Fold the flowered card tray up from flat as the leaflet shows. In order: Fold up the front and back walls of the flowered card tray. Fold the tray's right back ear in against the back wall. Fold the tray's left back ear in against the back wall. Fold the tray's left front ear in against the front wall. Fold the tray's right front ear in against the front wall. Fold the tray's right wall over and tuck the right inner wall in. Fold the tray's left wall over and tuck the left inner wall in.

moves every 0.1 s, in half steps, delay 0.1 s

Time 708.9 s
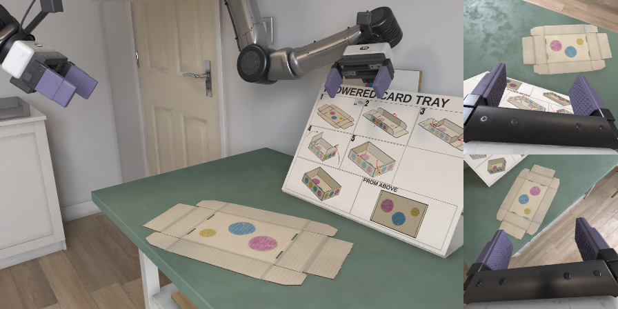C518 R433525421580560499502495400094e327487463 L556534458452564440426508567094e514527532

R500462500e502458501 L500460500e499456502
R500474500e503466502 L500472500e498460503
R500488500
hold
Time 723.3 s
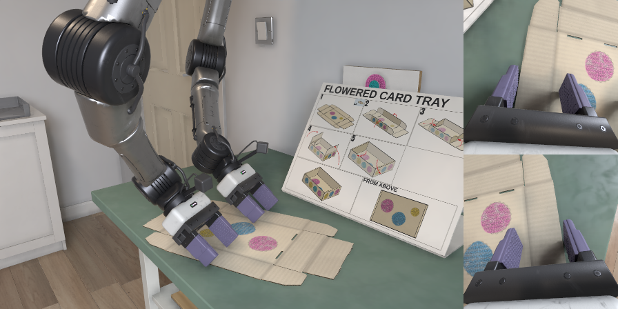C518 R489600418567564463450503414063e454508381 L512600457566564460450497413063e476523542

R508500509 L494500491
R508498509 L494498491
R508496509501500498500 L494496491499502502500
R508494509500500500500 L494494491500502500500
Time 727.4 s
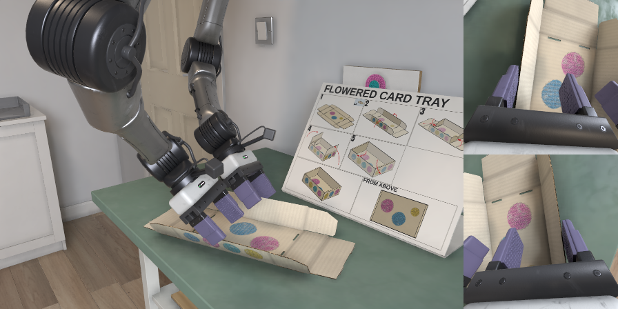C518 R492592422564574479451519415060e456503371 L509591452554572456450485414062e473522545

R501502498516498509469 L500498500504500505480
R501508496514496508500 L501498498503502502500
R501514496514496508476 L500500500503502502497
R499518494513496510500
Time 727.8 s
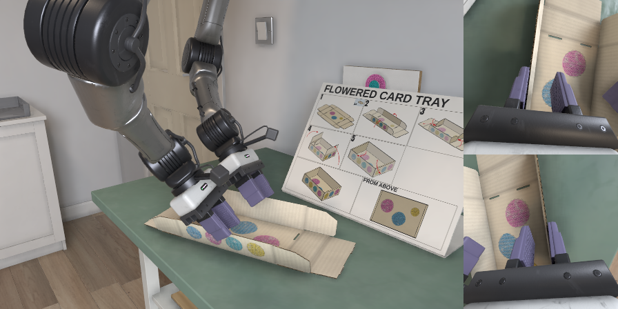C518 R492593421559580489451525416019e458501366 L510591453551575458450486414034e474522545

R498516493510496510485
R498510493 L500498497
R496508492 L500498497500500500496
R494508491500500503500
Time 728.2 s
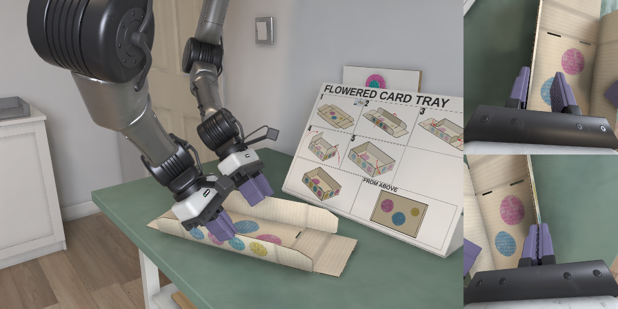C518 R492595421556583496452528417001e460500363 L510591453551575458450486414030e474522545

L498500496500500503500
L493498487498500503500
L487498477
L483500472495500504500
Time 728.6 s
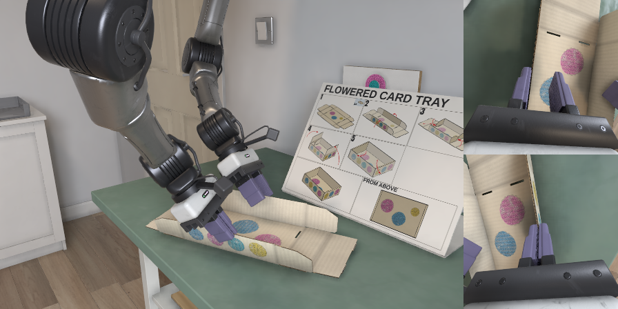C518 R491595420557582497452529417001e460499363 L509591451550576458451485414030e473522544

L482504471491500506500
L484508475488500506500
L485514476488502506500
L487518480490502507500
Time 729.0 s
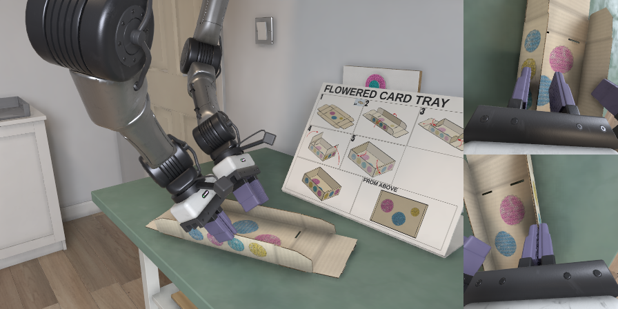C518 R491595420557582497453529417001e460499363 L506592446548575454451479415030e473522541

L489520484490500507500
L491522488492500507500
L492526491495500504500
L493524492
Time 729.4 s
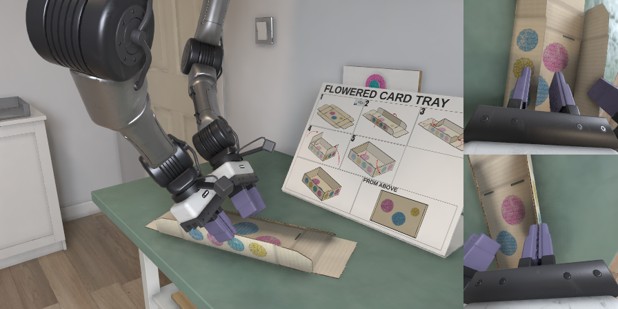C518 R491595420557582497453529417001e460499363 L505595444545573450452473417030e474522539

L494520495
L500502503506502502500
L507484513516502502500
L513480523520502503500
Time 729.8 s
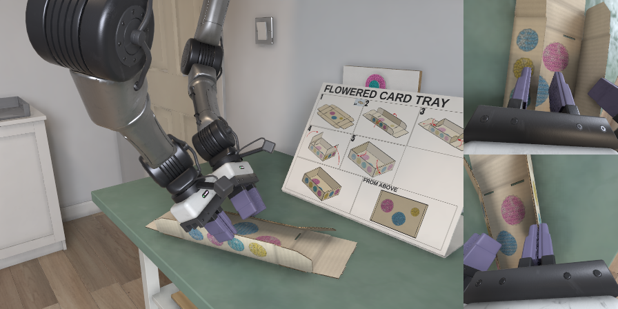C518 R491595420557582497453529417001e460499363 L505595444545575451451475416030e474522538

L519482532522502504500
L524496541520504510500
L527512543517504513480
L520520530510502510500
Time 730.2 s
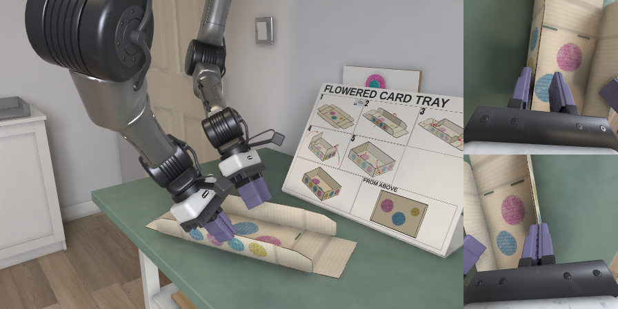C518 R491595420557582497453529417001e460499363 L508592450541582461451484414030e476523542

L507518510
L497512500
hold
hold
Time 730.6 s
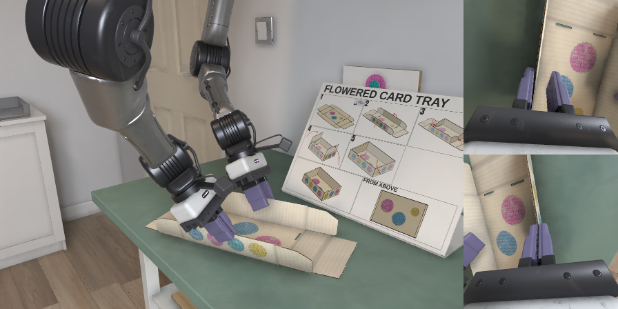C518 R491595420557582497453529417001e460499363 L511596453537586464451486414018e479524544

L500500500500500500486
hold
hold
hold
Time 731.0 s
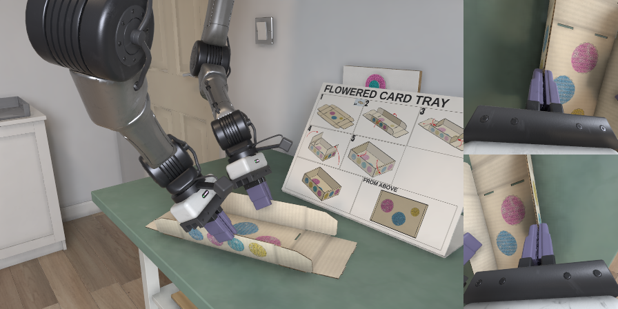C518 R491595420557582497452529417001e460499363 L511596454538586465451486414001e479524544

hold
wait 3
R483502509498512503500 L494498501499514502500
R467498523498522503500 L492496504499524502500
R460496535499528502500 L489498512500528500500
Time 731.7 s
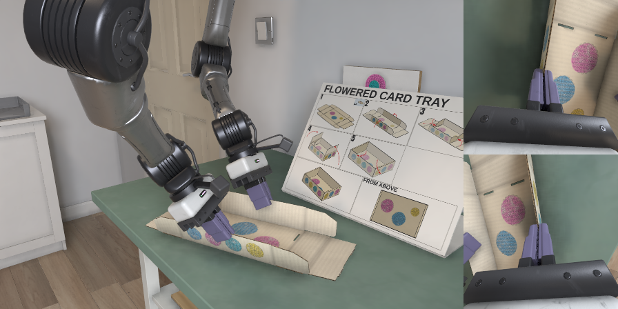C518 R489595421556583493448528419001e459499364 L511595453535586463446486417001e480524544

R463498532499528502500 L490500510498528499500
R464502530499528502500 L490502507498530499500
R467506530500526503529 L491504508500528500500
R479508521502516501500 L494504508500518500500
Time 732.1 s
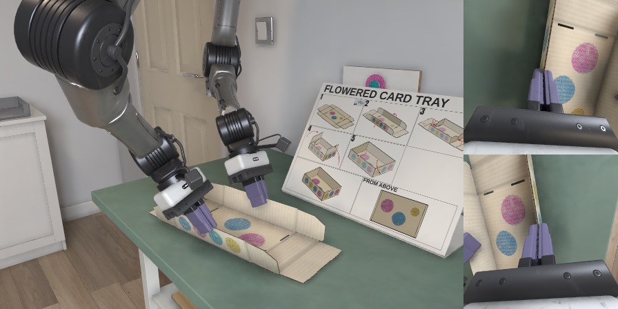C518 R481594428553583482433528431001e451502373 L509595456528586457431486429001e487525550

R492510507
R498510499
R500506500498500503500
R510486507484502501500
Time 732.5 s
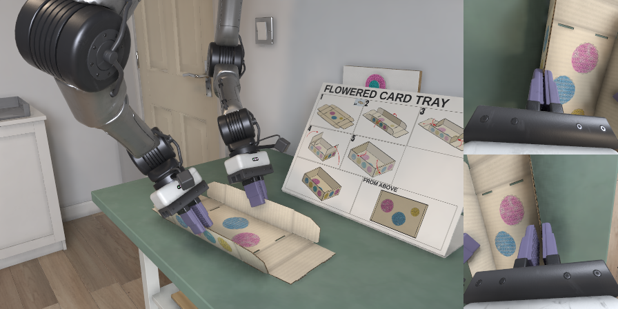C518 R479596430552583480430528435014e449503377 L508596456526586455428486432001e489525552

R515470517473506499500
R517474523471506498500
R520486523476504495500
R520498520488502493500
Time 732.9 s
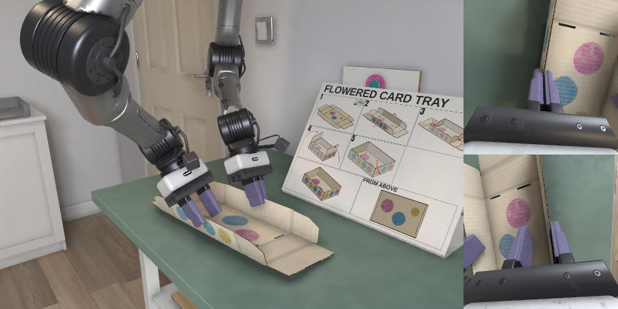C518 R482591433552578465428517433030e447505383 L508596457525586455427487433001e489525552

R523504520500500493500
R523510520509500492500
R523514520510500490500
R518518516510500490500
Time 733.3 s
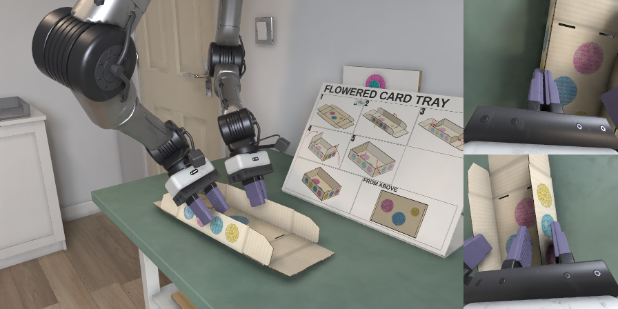C518 R486592436555575464428521434031e448508388 L508596457525586456427487433001e490525553

R516520515510500490500
R512522511506500492500
R507524508504500495500
R505520504
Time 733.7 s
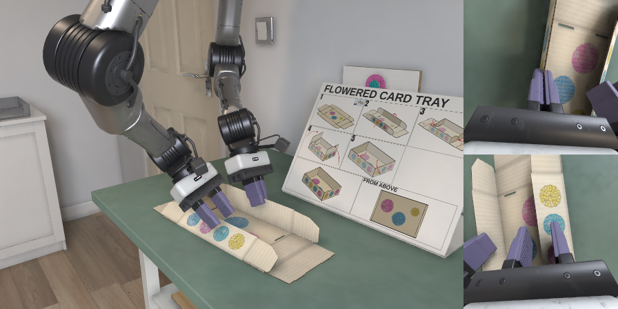C518 R488595439560573467429528435030e450510391 L508596457526586456427487433001e490525552

R503516502
R497500498501498508500e507500485
R490484490499496517500
R480476480499496522500
